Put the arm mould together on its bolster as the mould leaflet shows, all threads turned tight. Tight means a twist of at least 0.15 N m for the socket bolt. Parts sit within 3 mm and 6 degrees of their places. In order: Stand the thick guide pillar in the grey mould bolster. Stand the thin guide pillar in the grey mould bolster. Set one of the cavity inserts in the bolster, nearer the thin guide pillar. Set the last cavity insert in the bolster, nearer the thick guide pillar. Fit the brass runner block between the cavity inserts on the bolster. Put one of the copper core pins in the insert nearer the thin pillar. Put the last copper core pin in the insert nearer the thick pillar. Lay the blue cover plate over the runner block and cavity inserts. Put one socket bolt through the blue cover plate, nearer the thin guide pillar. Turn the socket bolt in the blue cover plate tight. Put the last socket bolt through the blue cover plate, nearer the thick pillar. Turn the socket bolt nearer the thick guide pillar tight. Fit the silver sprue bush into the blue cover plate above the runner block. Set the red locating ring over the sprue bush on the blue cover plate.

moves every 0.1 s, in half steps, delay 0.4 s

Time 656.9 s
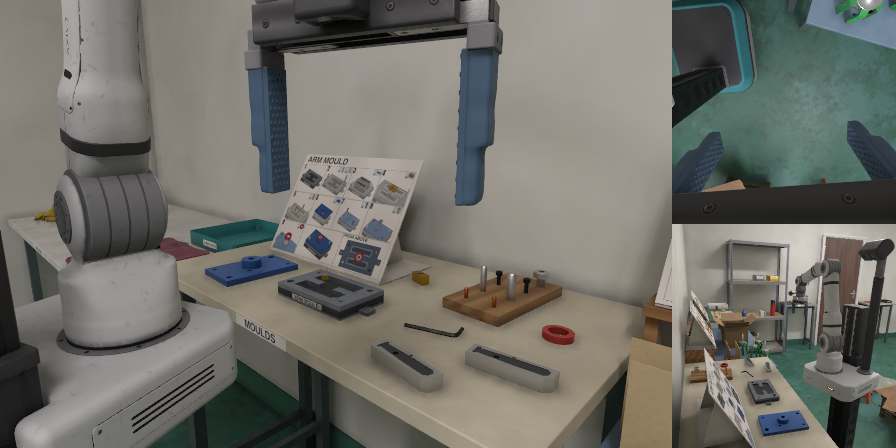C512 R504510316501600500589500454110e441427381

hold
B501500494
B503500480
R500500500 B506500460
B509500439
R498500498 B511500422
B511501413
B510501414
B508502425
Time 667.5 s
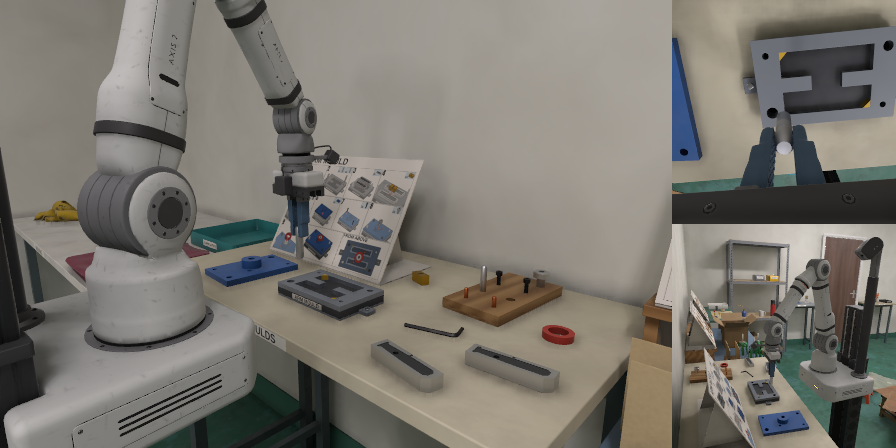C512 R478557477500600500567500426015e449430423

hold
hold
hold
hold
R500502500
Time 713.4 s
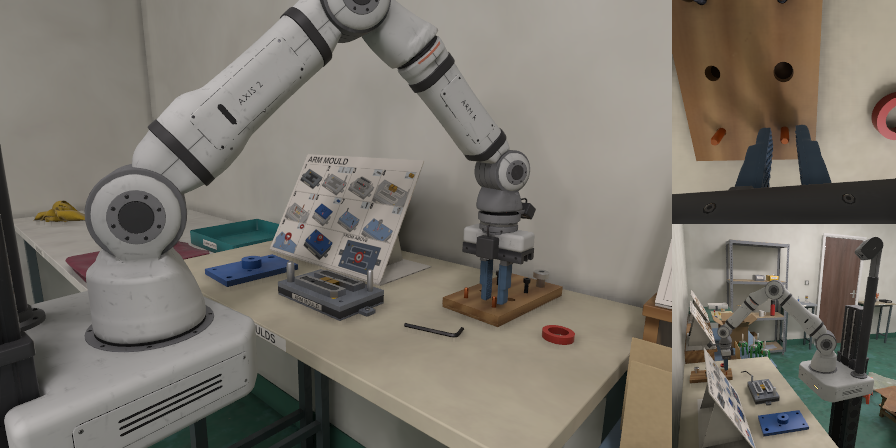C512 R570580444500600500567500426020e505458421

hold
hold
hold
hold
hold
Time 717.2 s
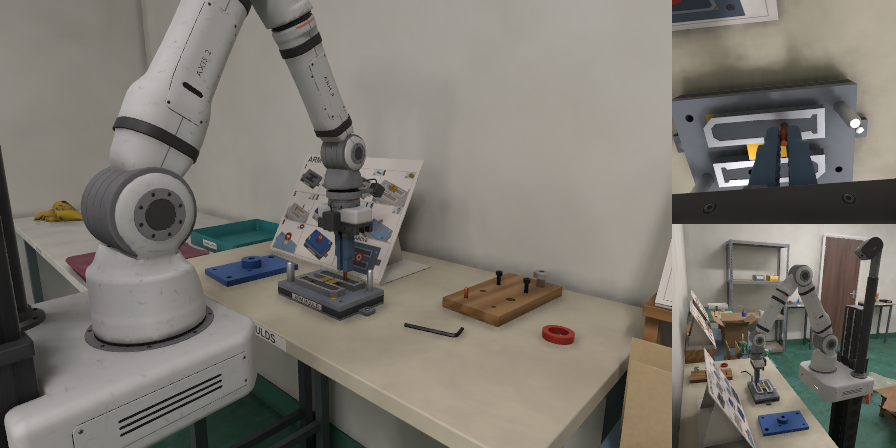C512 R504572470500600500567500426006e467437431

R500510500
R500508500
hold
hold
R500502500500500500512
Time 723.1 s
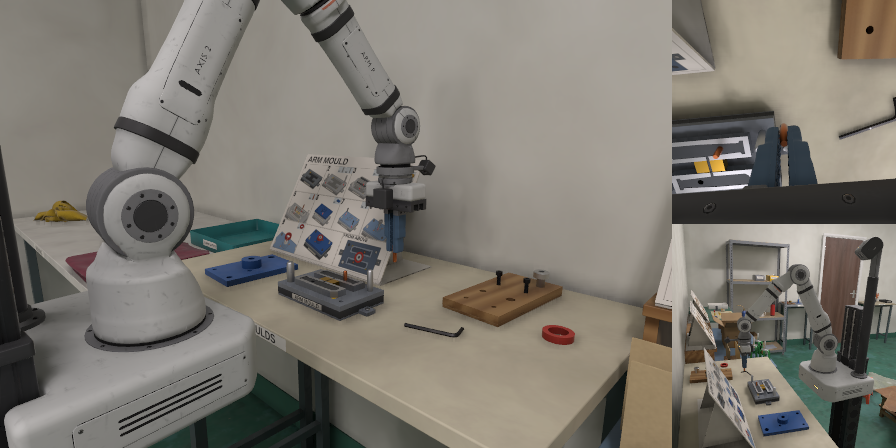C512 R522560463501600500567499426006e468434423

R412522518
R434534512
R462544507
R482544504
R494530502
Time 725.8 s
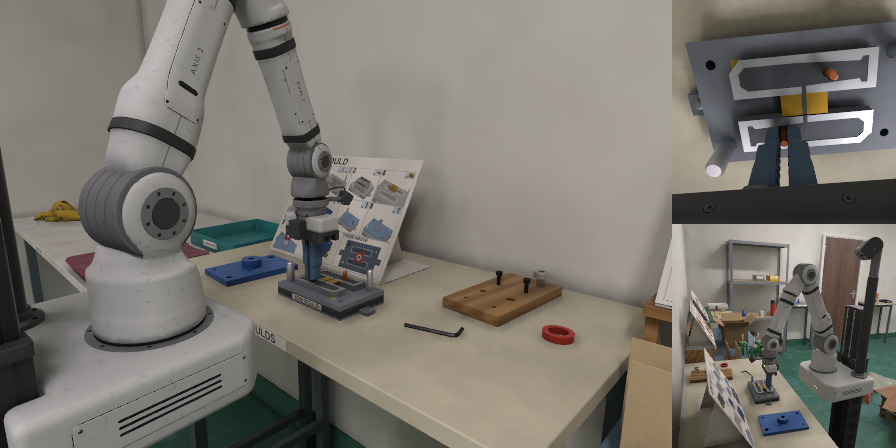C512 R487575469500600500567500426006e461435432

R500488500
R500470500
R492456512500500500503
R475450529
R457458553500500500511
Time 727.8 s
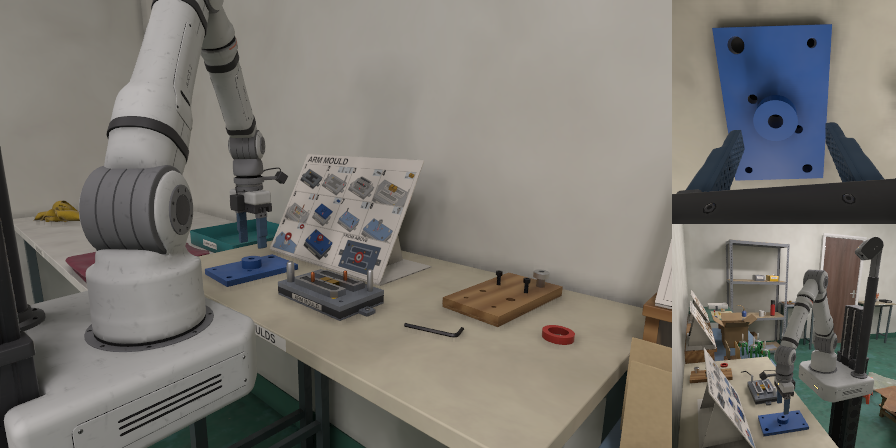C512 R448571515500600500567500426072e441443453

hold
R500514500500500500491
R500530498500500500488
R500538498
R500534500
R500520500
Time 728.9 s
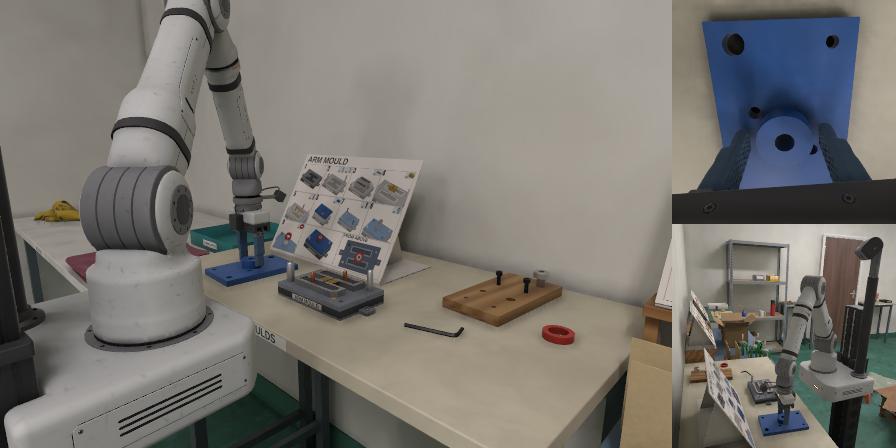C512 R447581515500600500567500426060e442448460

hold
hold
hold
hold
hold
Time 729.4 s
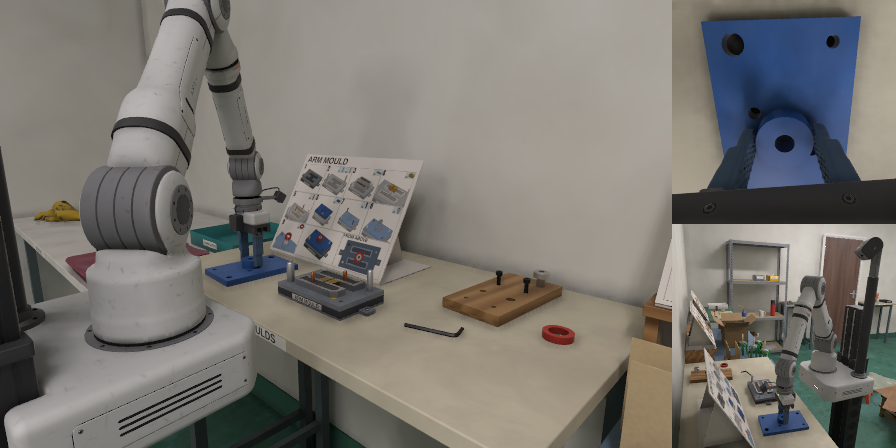C512 R447581515500600500567500426048e442448460

R500480500
R500456500
R502422498
R506396490502496500500
R523404477502486500500
R541430461500472500500
R553462449500454500500
R557478447500442500500
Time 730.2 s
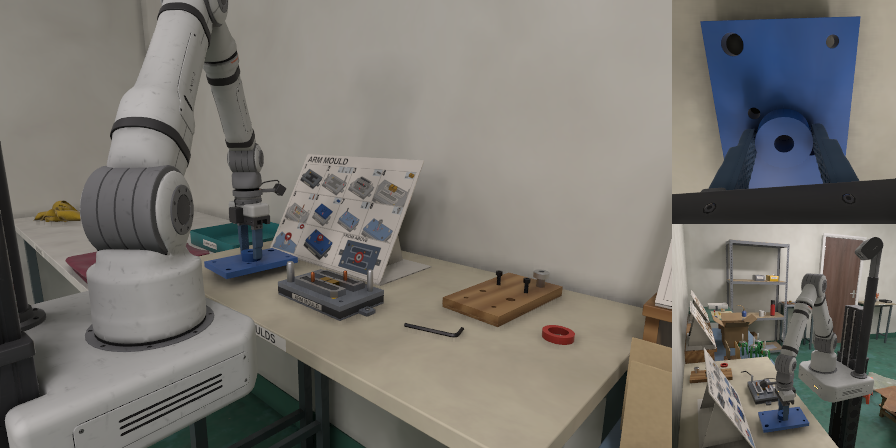C512 R448572515500600499567500426048e441442452

R558490443500438500500
R558492443498438500500
R558494443500436500500
R558494443500436500500
R558496443500436500500
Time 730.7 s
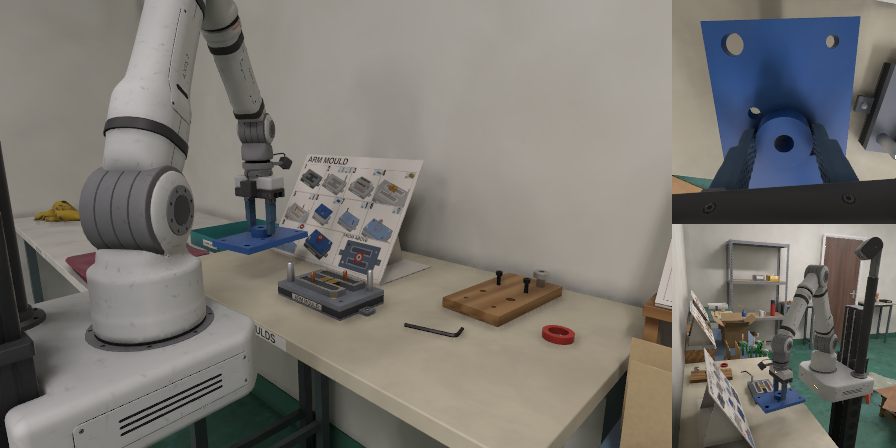C512 R457560506500600500586500449048e444435440

R558494443498436500500
R558494443500436500500
R558494443500438500500
R558494443500438498500
R557496445500438498500
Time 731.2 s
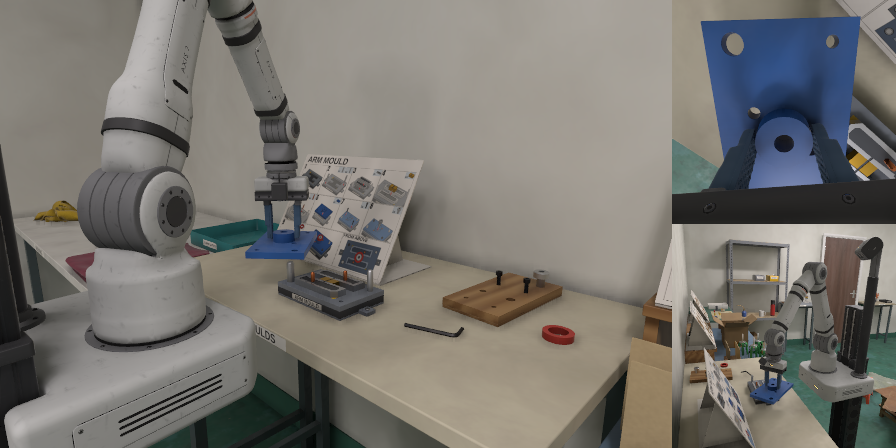C512 R473560490500600500600500508048e450432431

R555496447500442500500
R549498451498452500500
R539504463498472498500
R527510477
R512508488
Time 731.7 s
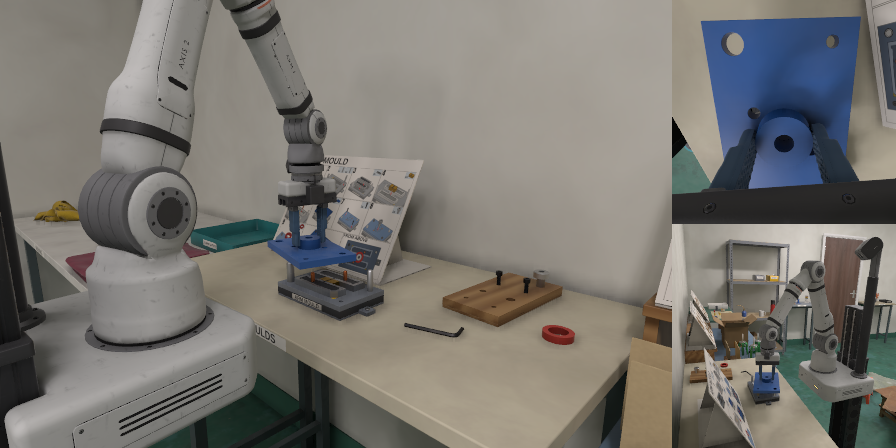C512 R488560477500600500581500559048e454431424

R504500496500500500500
hold
hold
hold
R500496500
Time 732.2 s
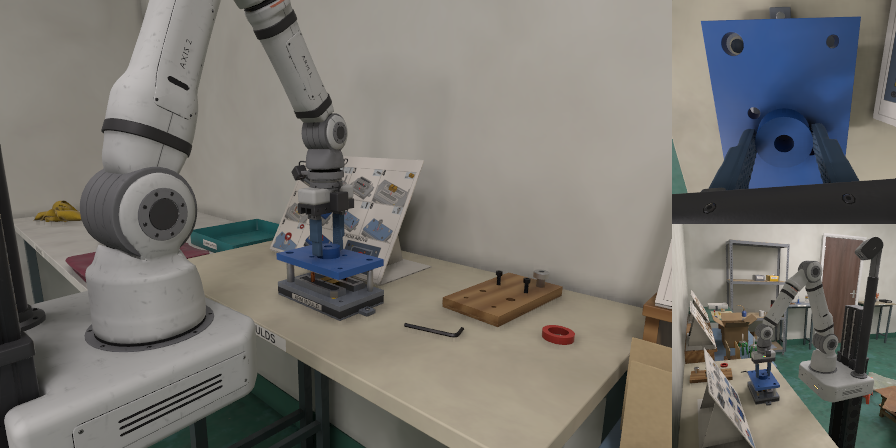C512 R495562470501600500570500572048e457431424

R500500498
R500504498
R498506498
R498506500
R498506500
R500506500
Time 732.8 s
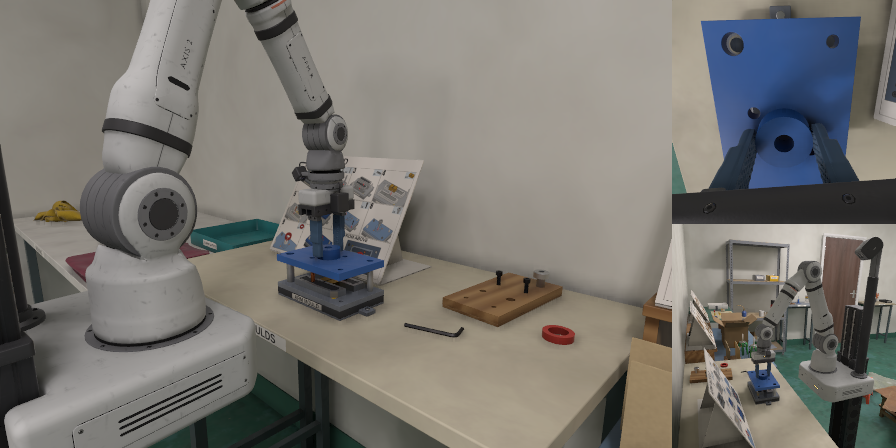C512 R495563470501600500570500572048e458432425

R500506500
R500506500
R500506498
R500506498
R500504500
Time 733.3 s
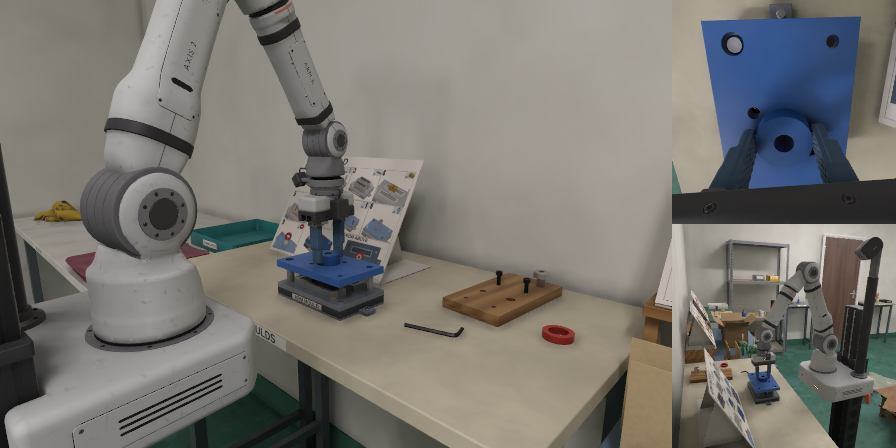C512 R495566470501600500570500572048e460433427

R500504500
R498504500
R498506498
R498506500
R500504500
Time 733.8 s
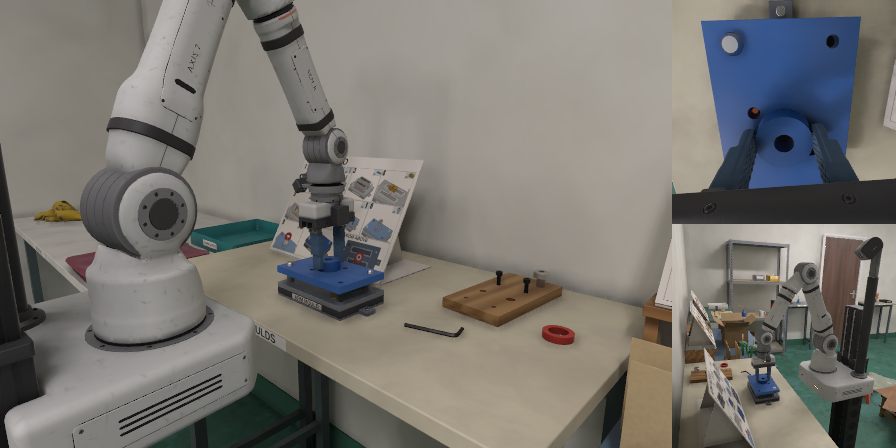C512 R495569470501600500570500572048e461434429

hold
hold
R500494500
hold
hold
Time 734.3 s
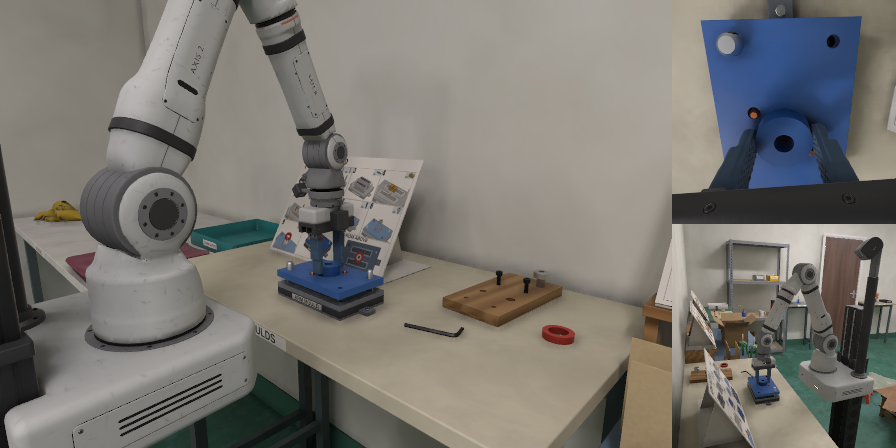C512 R495571470501600500570500572048e462435430

hold
R500500500500500500510
hold
hold
hold
R500494498
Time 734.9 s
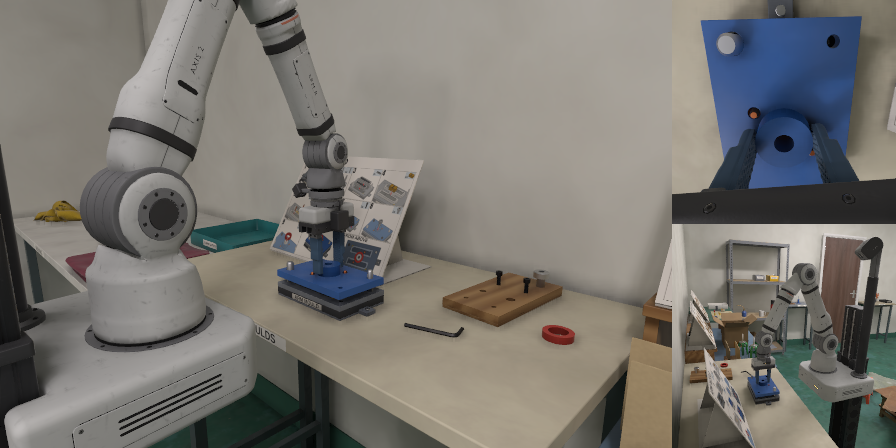C512 R495571470501600500569500572048e462435430

R500478498
R512466498
R542464495
R576472492500500502496
R604484491500502502500
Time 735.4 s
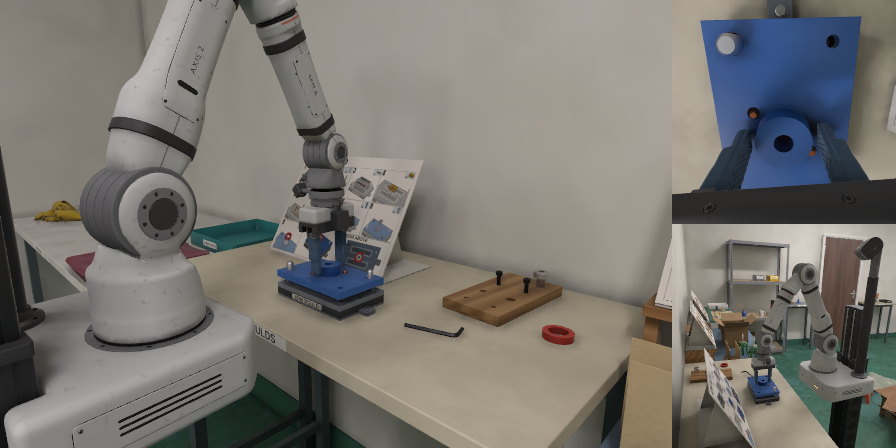C512 R495570470501600500569500572058e461434429

R616494489500502500496
R622498489500504500500
R622500489500504500497
R622500489
R622500489500502498497
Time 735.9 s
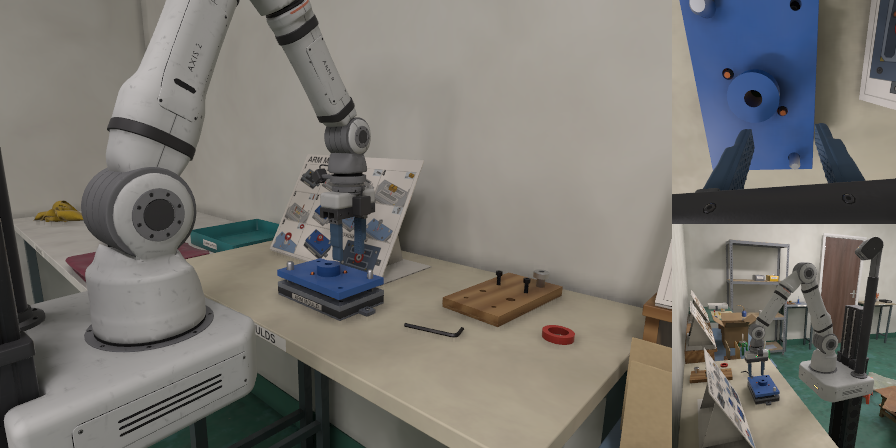C512 R511564468500600500570500571051e468435426

R622498487
R622500487500502498500
R622500489500502498500
R622500489500504498495
R622498489
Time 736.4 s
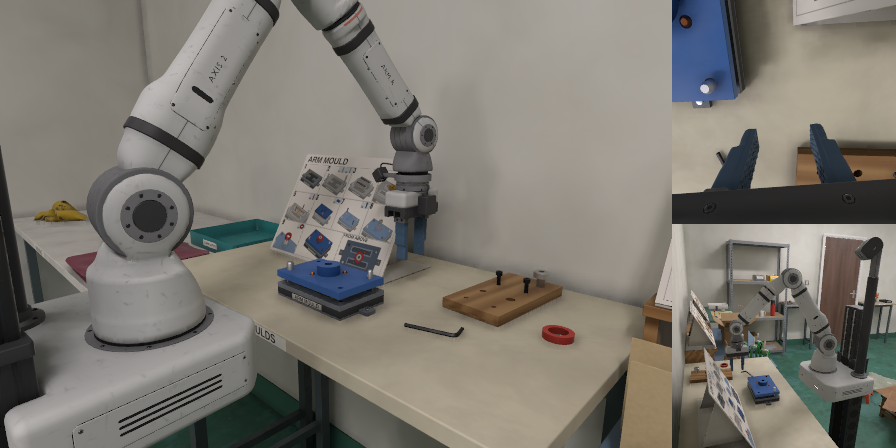C512 R542564466499600500572500570045e485444428

R620502489500502500497
R616510489500502500500
R602520491
R572530494500502498500
R540532497
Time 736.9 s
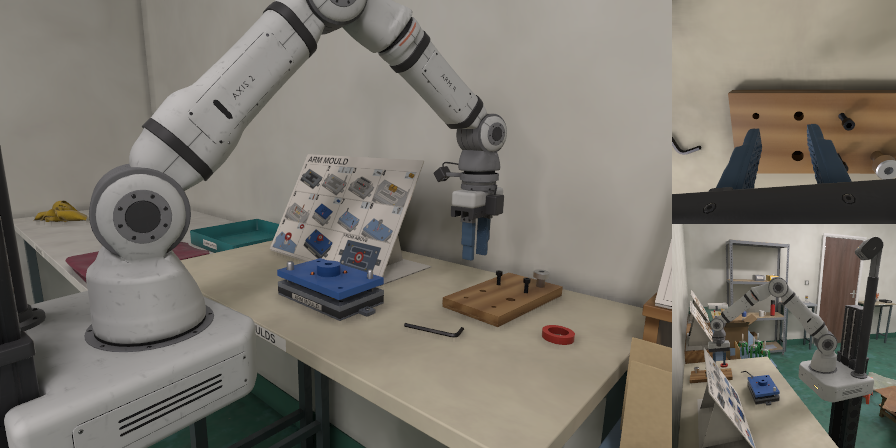C512 R573563463500600500573500568037e503458428

R516520498
hold
R500498500
hold
R500500500500500500492
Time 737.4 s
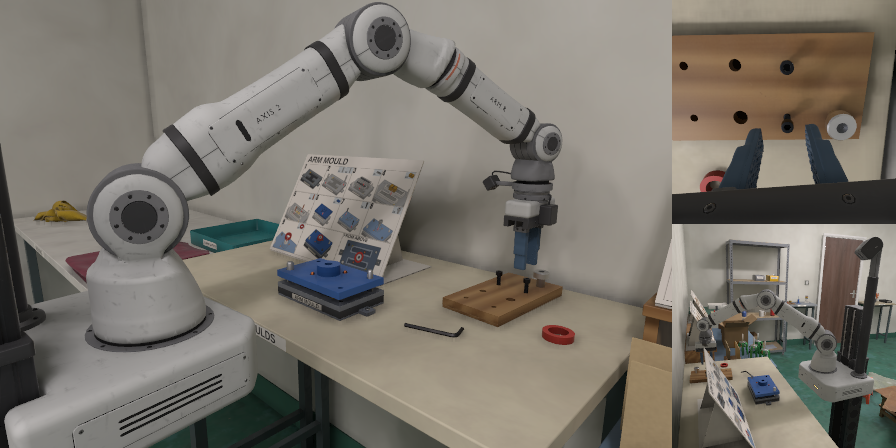C512 R591569461499600500574500567037e513471429

R500508500
R498520500500500500488
R498526500
R498526500
R500516500
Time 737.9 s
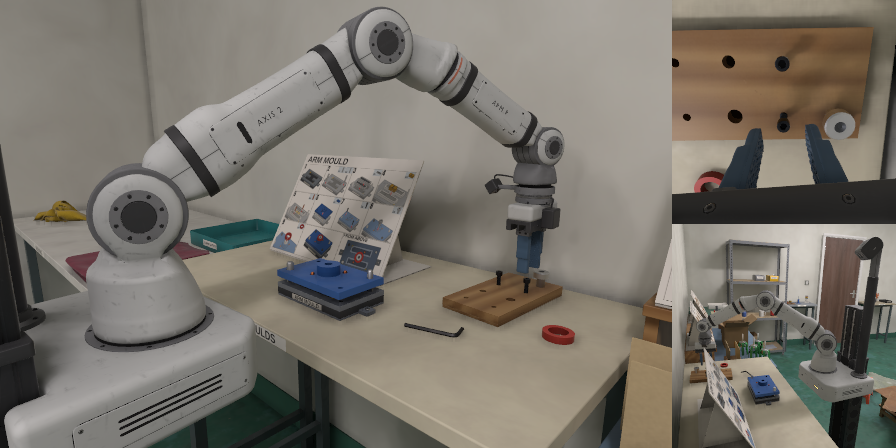C512 R592570461500600500574500567037e514472429

hold
hold
R500498500500500500482
R500500500
hold
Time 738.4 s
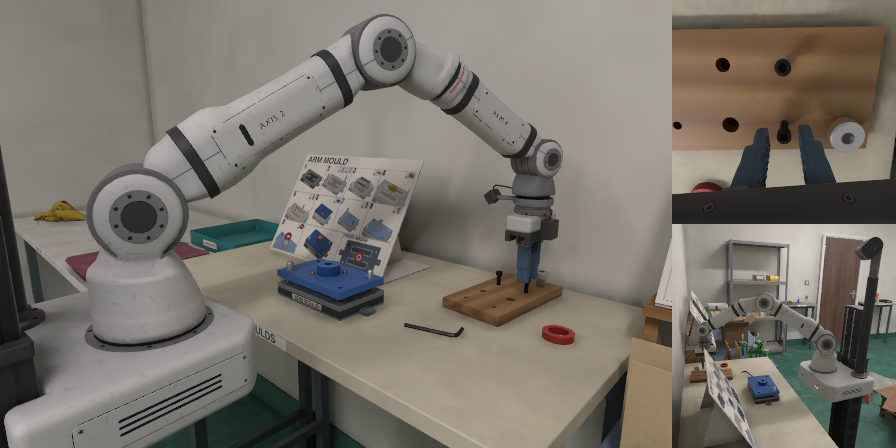C512 R592575461500600500574500567025e515474429

hold
hold
hold
hold
hold
R500478500
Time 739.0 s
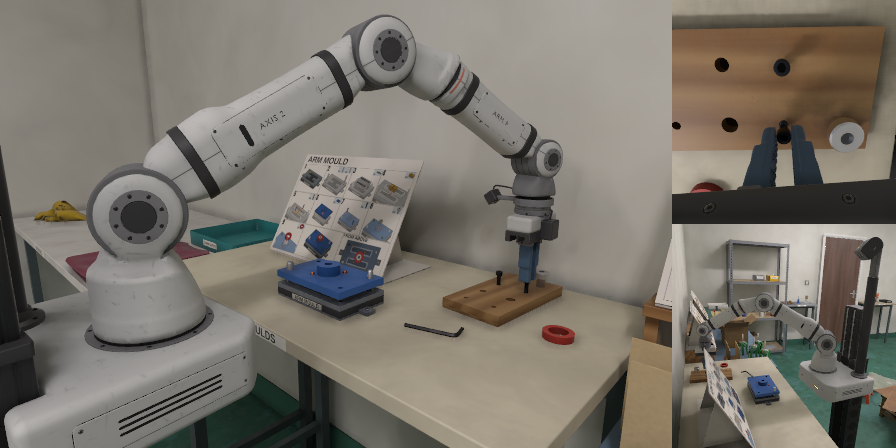C512 R592575461500600500574500567012e515474429

R498454500
R492424498
R480412495500498500500
R452420493500486500500
R420444490500472500500
R396472487500460500500
R386488485500452502500
R384498483498450502500
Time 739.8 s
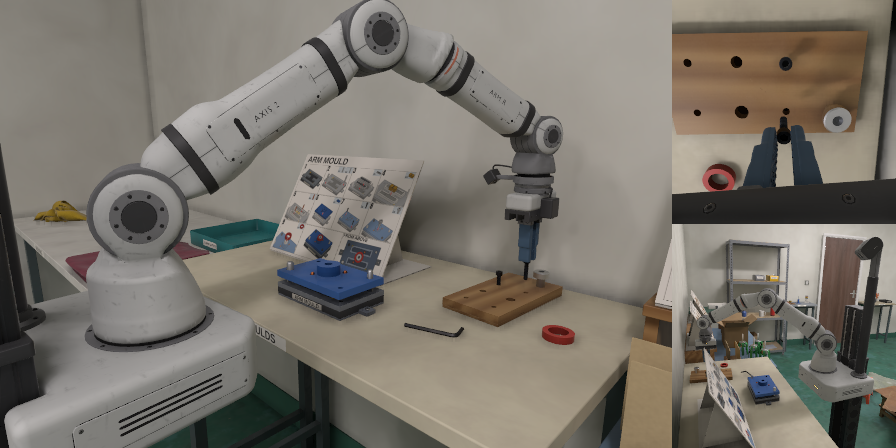C512 R591563461500600500574500568012e511467428

R384500483498450502500
R384500483500450500500
R384500485500450502500
R384500485500450502500
R384500485500450502500
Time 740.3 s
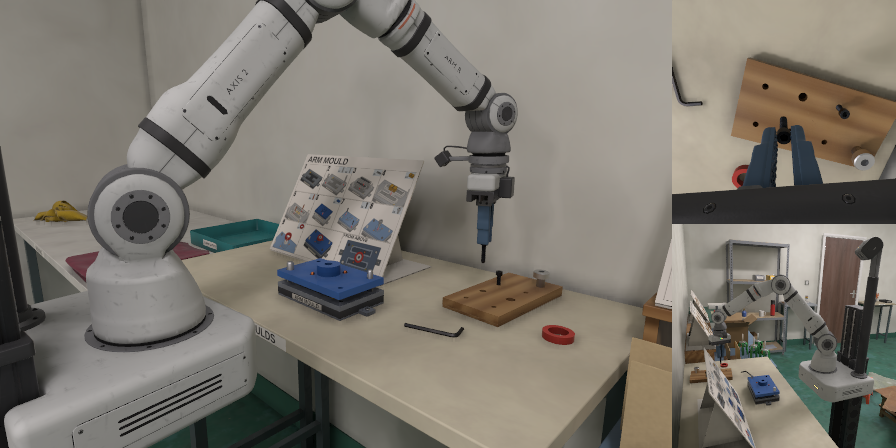C512 R563555457500600500543500590012e490445423

R386498483500450500500
R386498483500450502500
R386500485500450502500
R386504485500450502500
R396510485500458500500
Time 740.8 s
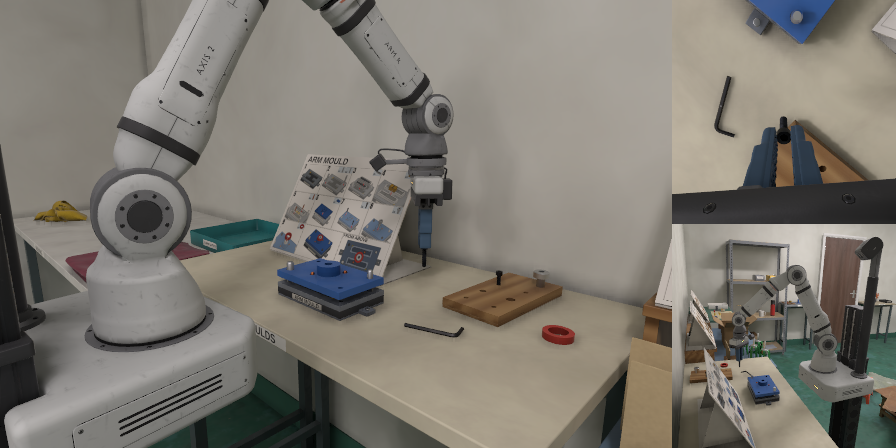C512 R534555453500600500501500600012e471434418

R412518488500468502500
R442528492500482502500
R468534497
R488526500
hold
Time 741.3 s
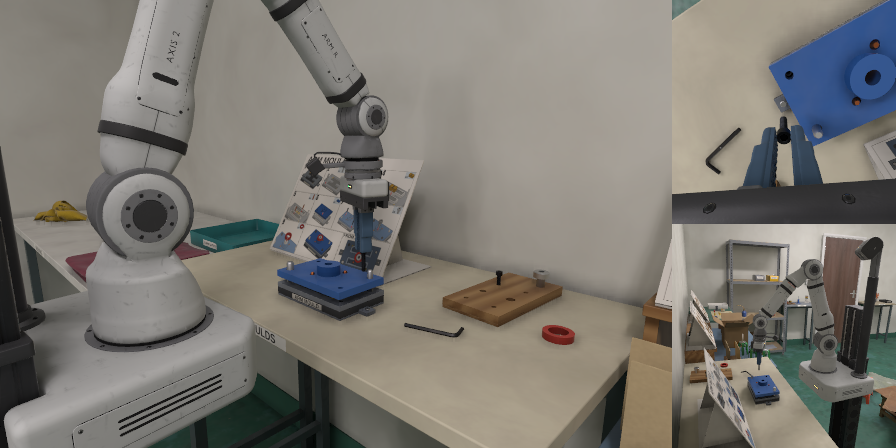C512 R507556449501600500461500592012e455428412

hold
hold
R500502500
R500506500502500500500
R500510500
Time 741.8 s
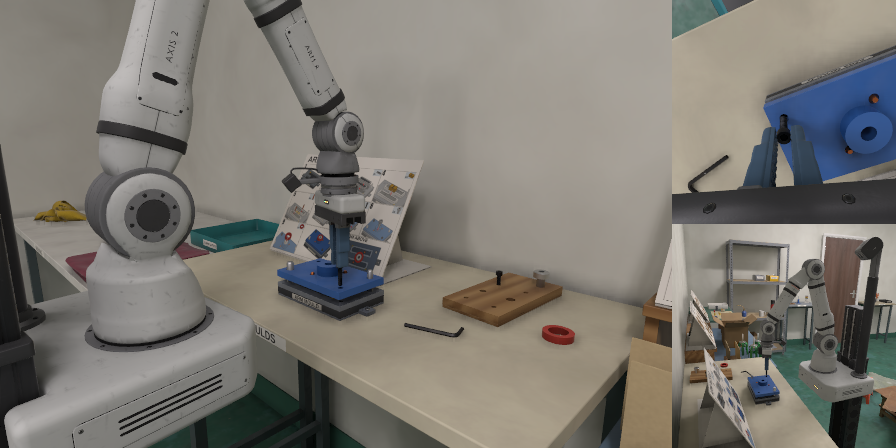C512 R501562448500600500456500590012e457429414

R502510500
R500510500
R500510500
R500512500
R500512500
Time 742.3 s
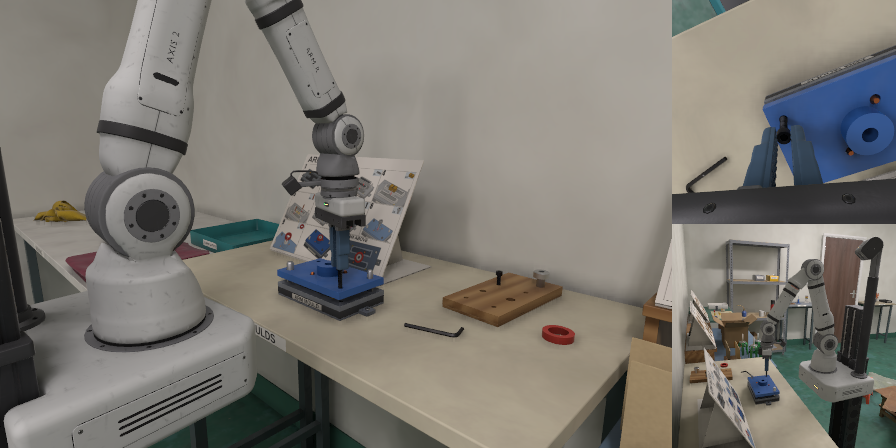C512 R501564448500600501457499590012e458429414

R500512500
R500510500
R500510500
R500510500
R500510500
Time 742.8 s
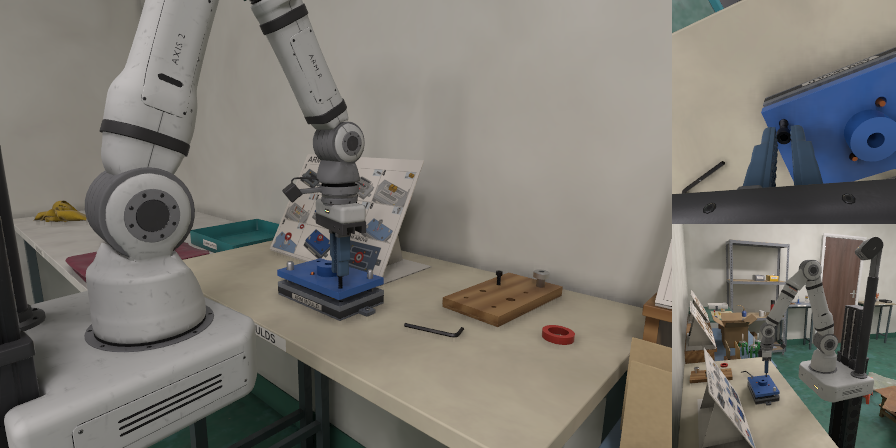C512 R501567448500600501457499590012e460430416

R500510500
R500510500
R500510500
R500508500
hold
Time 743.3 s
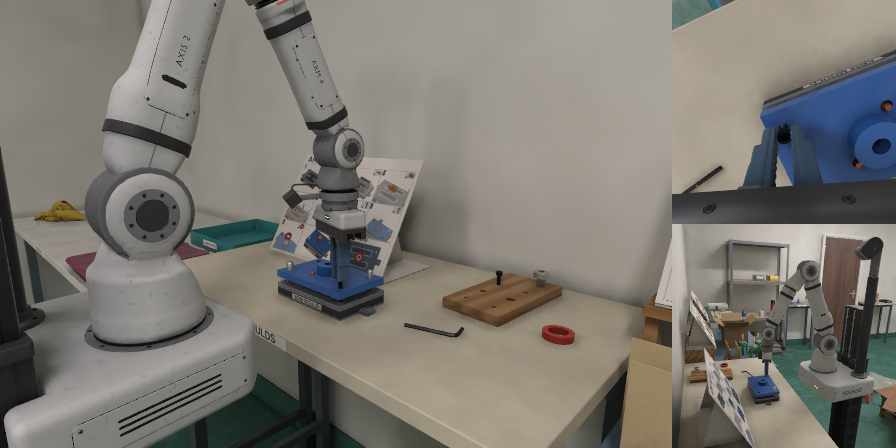C512 R501569448500600501457499590012e462431418

hold
R500502502502544500500
R500504502502586500500
R500504502500612500500
R500504502500614502500
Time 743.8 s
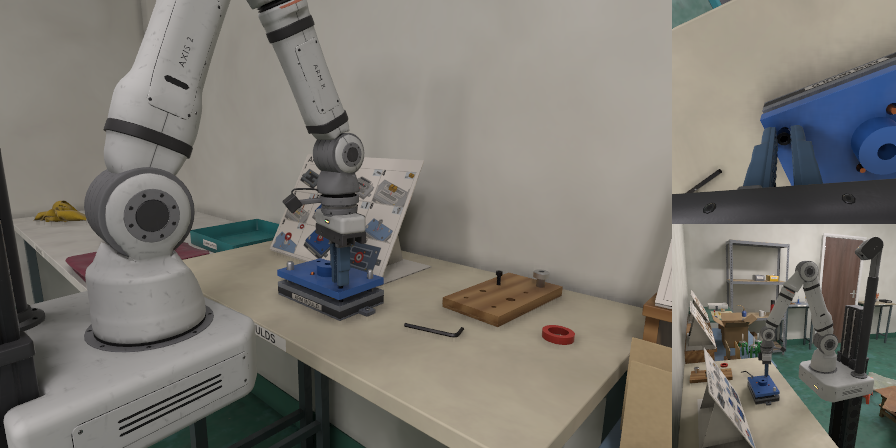C512 R501571448500600500456500590012e463432419

R500502502500614502500
R500502502502614500500
R500502500500616500500
R500502500500616500500
R498502500500614502500
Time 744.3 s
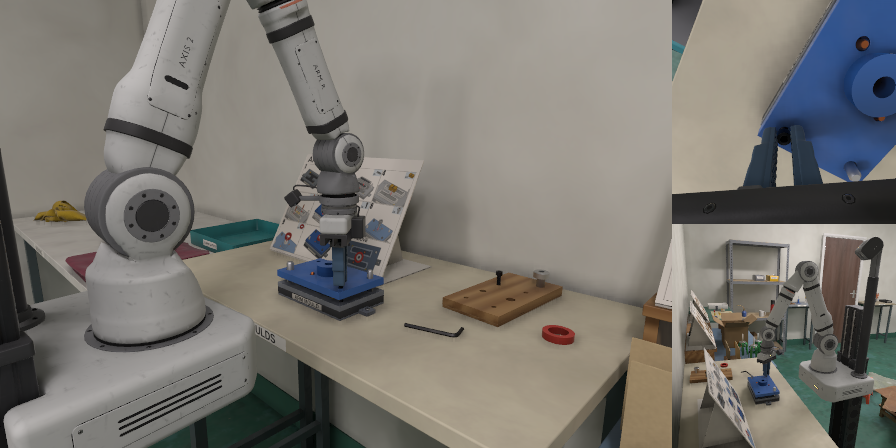C512 R501571448500600501539500592012e463432419

R498502500500614502500
R498502500500614502500
R498502500500614500500
R498502500500614500500
R498502500500614502500
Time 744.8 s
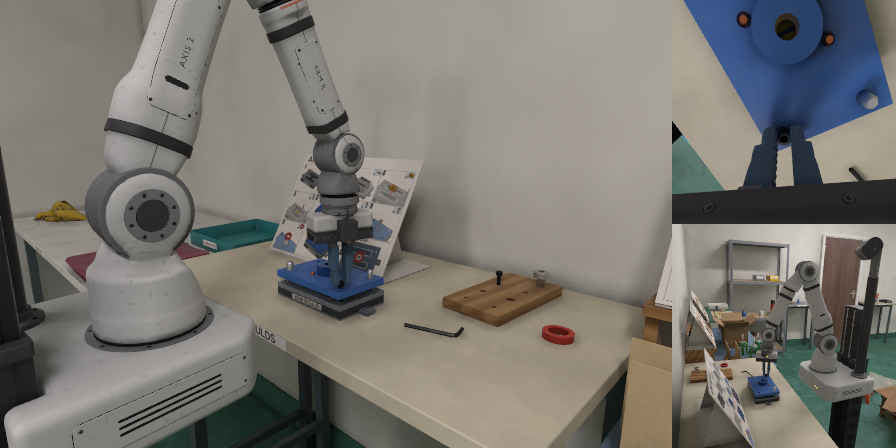C512 R501571448500600501598500518012e463432419

R496502500500614502500
R496502500500614502500
R496502500500616502500
R496502500502616502500
R496502502502614502500
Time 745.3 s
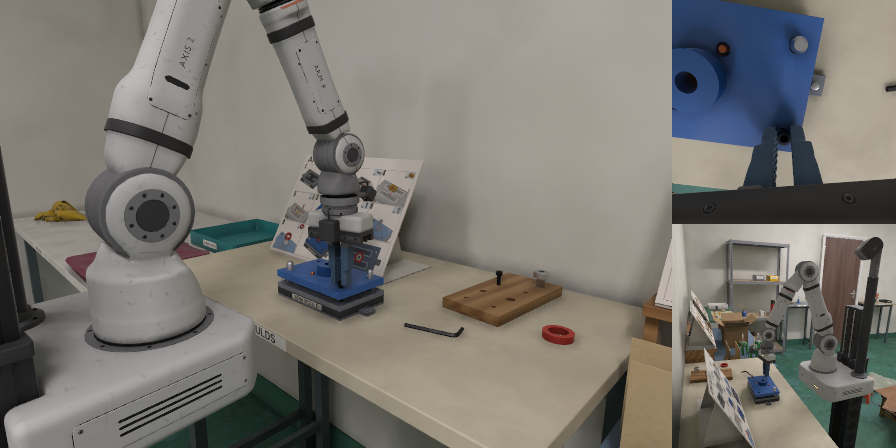C512 R501571448500600501570500429012e464432419

R498502502500614502500
R498502502500614502492
R498502502500614500500
R498502502502614500500
R498502502502614500500
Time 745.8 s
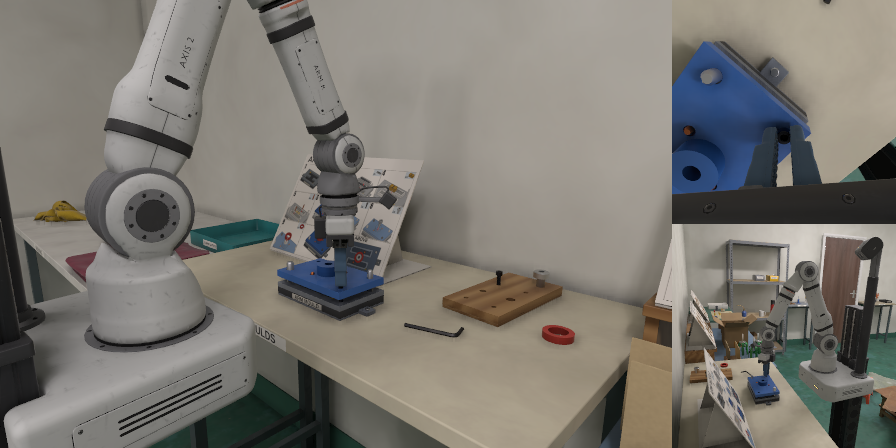C512 R501571448500600501480501402011e464432419

R498502502502614502500
R498502502500614502500
R498502502500614502500
R498502502500614500500
R498502502500614500500
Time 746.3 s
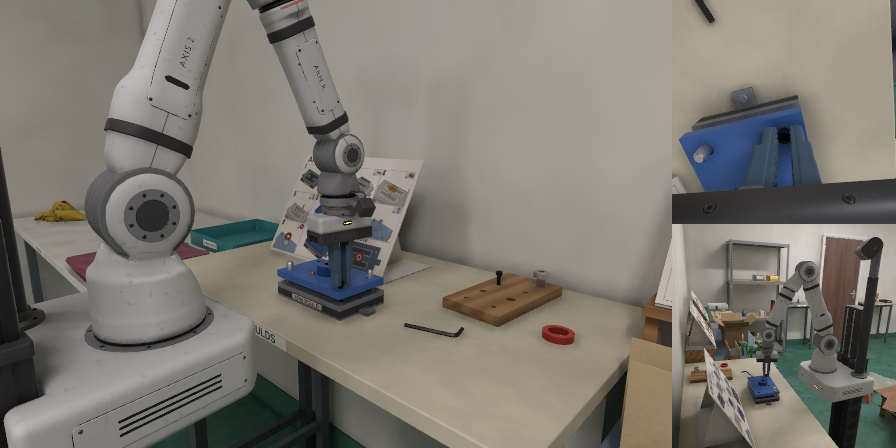C512 R501571448500600501412501453011e464432419

R498502502500608502500
R498502502502572502500
hold
hold
R498502502500500500500
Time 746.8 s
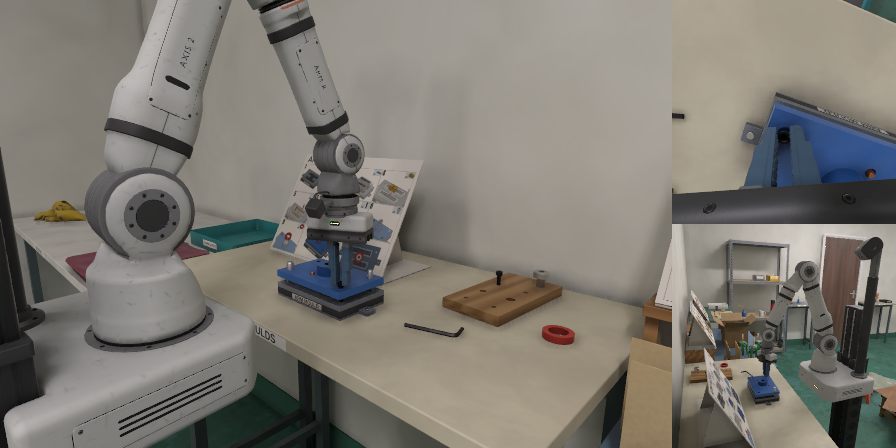C512 R501571448500600500416500554011e464432419

hold
hold
hold
R500500500500500500500
hold
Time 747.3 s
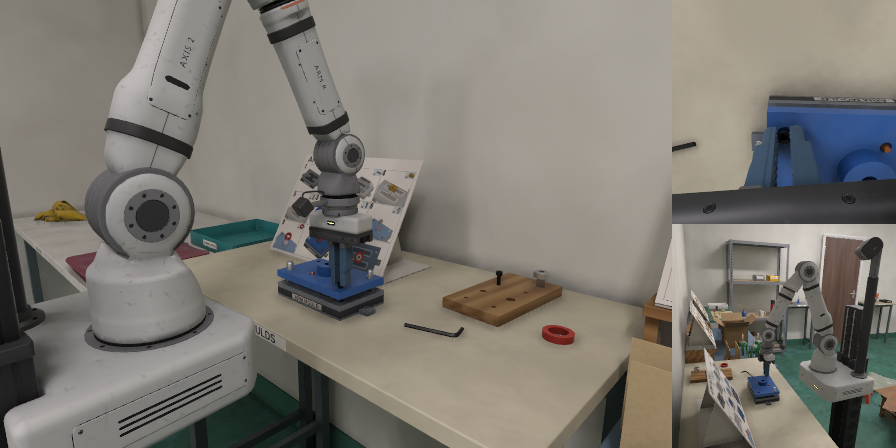C512 R501571448500600501424500565011e464432419

hold
hold
R500500500500500500511
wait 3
R500500500500482500500
R498500502500438500500
R498502502500398500500
R498502500500378500500
